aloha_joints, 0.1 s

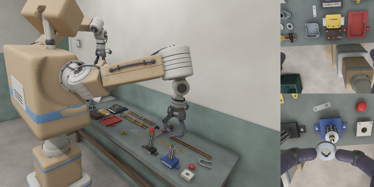R joints 128 57 -135 103 -73 16 -134, 363 -440 151, 0 0 -100, -11 -99 0, 24, tips 0 -22 130, 0 19 130. L joints 136 17 -115 87 -84 43 -118, 400 205 327, 0 0 -100, 0 -100 0, 126, tips 0 75 146, 0 -74 147. Torso joints 550. Base. Camera -251 -782 569, 70 64 -32, 69 -72 7
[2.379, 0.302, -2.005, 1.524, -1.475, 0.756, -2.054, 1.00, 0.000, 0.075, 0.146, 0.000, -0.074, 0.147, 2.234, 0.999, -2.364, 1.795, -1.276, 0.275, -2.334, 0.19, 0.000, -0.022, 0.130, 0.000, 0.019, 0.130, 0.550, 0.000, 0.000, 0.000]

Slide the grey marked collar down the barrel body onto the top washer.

[2.379, 0.301, -2.005, 1.523, -1.475, 0.756, -2.053, 1.00, 0.000, 0.075, 0.146, 0.000, -0.074, 0.147, 2.226, 1.013, -2.373, 1.788, -1.268, 0.264, -2.351, 0.08, 0.000, -0.015, 0.127, 0.000, 0.008, 0.125, 0.550, 0.000, 0.000, 0.000]
